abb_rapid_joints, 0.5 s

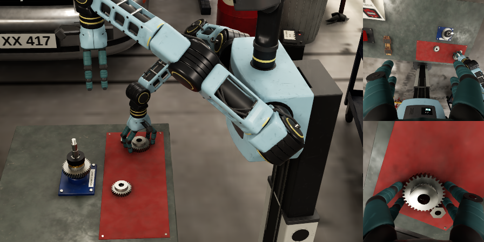R joints 18 73 -54 102 63 -60 5, 357 -390 14, 0 0 -100, 91 42 0, 79, tips 19 -48 131, 19 48 131, -19 48 131, -19 -48 131. L joints 134 -11 -119 33 -36 108 -48, 493 -19 557, 0 0 -100, 0 -100 0, 112, tips 19 66 131, 19 -66 131, -19 -66 131, -19 66 131. Torso joints 853. Base. Camera 483 1188 1278, -14 -79 -59, -99 16 3
T_ROB_R: MoveAbsJ [17.5,73.2,-54.0,101.8,63.5,-60.4,4.7], vmax, fine, tool0;
T_ROB_R: g_MoveTo 79.3;
T_ROB_R: Set_thumb [18.5,-47.7,131.4];
T_ROB_R: Set_index [18.6,47.8,131.1];
T_ROB_R: Set_middle [-18.6,47.5,131.3];
T_ROB_R: Set_ring [-18.6,-48.0,130.9];
T_ROB_L: MoveAbsJ [134.1,-11.4,-119.4,33.0,-36.0,108.3,-48.3], vmax, fine, tool0;
T_ROB_L: g_MoveTo 111.7;
T_ROB_L: Set_thumb [18.6,66.1,131.0];
T_ROB_L: Set_index [18.6,-66.1,131.0];
T_ROB_L: Set_middle [-18.6,-66.1,131.0];
T_ROB_L: Set_ring [-18.6,66.1,131.0];
Set_torso [852.8];
Set_base [0.0,0.0,0.0];

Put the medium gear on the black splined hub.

T_ROB_R: MoveAbsJ [17.6,73.2,-54.0,101.7,63.5,-60.5,4.7], vmax, fine, tool0;
T_ROB_R: g_MoveTo 52.1;
T_ROB_R: Set_thumb [18.6,-17.4,126.4];
T_ROB_R: Set_index [18.6,2.3,121.1];
T_ROB_R: Set_middle [-18.6,3.7,122.2];
T_ROB_R: Set_ring [-18.6,-2.1,121.0];
T_ROB_L: MoveAbsJ [134.0,-11.6,-119.5,32.6,-36.1,108.4,-48.4], vmax, fine, tool0;
